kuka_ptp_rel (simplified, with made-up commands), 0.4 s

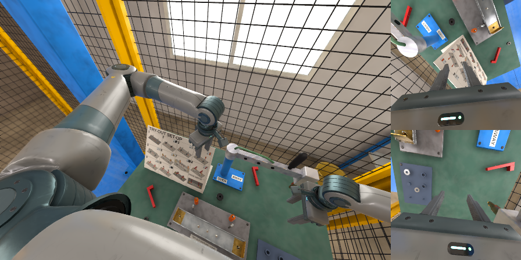R joints 78 61 -112 131 63 -70 -14, 407 -304 1012, 0 1 -100, 100 -1 0, 72. L joints 88 33 -94 132 81 -92 -17, 450 130 1162, 7 8 -99, -90 44 -3, 44. Torso joints 939. Base. Camera 129 30 1668, 63 27 -73, 39 -92 0

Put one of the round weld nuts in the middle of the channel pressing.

L: PTP_REL {A1 1.77, A2 8.63, A3 -0.02, A4 -7.26, A5 -0.67, A6 1.20, A7 -22.22}
